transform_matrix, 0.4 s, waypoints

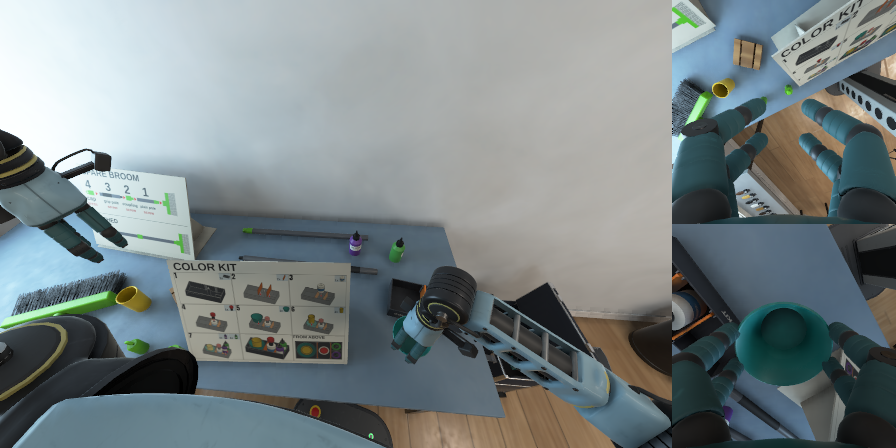R 327 -96 944, 1 0 -100, -91 42 -1, 76, tips 19 -46 131, 19 46 131, -19 45 131, -19 -47 131. L 223 473 1200, 0 0 -100, -27 -96 0, 30, tips 18 23 131, 19 -24 131, -19 -24 131, -19 23 131. Base. Head 18 48. Camera 126 26 1500, 64 20 -74, 31 -95 0
right matrix: -0.418 -0.908 0.008 0.327 -0.908 0.418 0.005 -0.096 -0.008 -0.005 -1.000 0.944; gripper: 0.076; thumb: 0.019 -0.046 0.131; index: 0.019 0.046 0.131; middle: -0.019 0.045 0.131; ring: -0.019 -0.047 0.131
left matrix: 0.962 -0.272 -0.003 0.223 -0.272 -0.962 -0.002 0.473 -0.003 0.003 -1.000 1.200; gripper: 0.030; thumb: 0.018 0.023 0.131; index: 0.019 -0.024 0.131; middle: -0.019 -0.024 0.131; ring: -0.019 0.023 0.131
base: 0.000 0.000 0.000
head: 0.312 0.839

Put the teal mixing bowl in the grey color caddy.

right matrix: 0.054 -0.999 -0.003 0.468 -0.999 -0.054 -0.002 -0.096 0.001 0.003 -1.000 0.989; gripper: 0.061; thumb: 0.019 -0.037 0.132; index: 0.019 0.030 0.131; middle: -0.019 0.030 0.131; ring: -0.019 -0.031 0.131
left thumb: 0.019 0.024 0.131; middle: -0.019 -0.023 0.131
